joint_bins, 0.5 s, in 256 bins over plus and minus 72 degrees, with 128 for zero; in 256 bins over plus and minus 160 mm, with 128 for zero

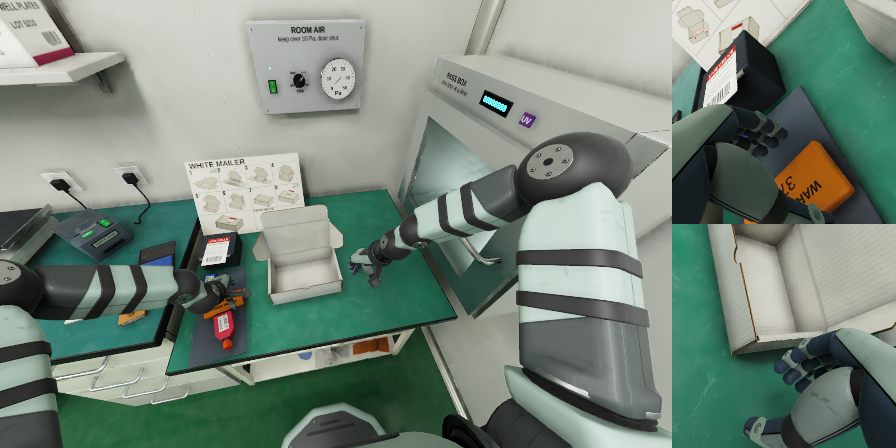R joints 131 21 18 116 8 3 -47, 469 -150 913, -13 -11 -99, 78 60 -17, 44, tips 13 11 104, 17 68 105, 3 68 105, -11 69 102. L joints 110 35 29 108 29 34 -12, 517 251 834, 2 -5 -100, -97 -26 0, 73, tips 13 3 105, 17 -82 105, 3 -84 105, -10 -84 102. Torso joints 757. Base. Camera 135 -14 1492, 69 -12 -72, -17 -99 0

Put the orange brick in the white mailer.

128 128 128 128 128 128 128 139 128 128 128 128 128 128 128 128 128 128 128 128 121 128 126 123 118 128 123 176 128 122 128 128 136 128 128 133 127 128 134 128 128 128 128 128
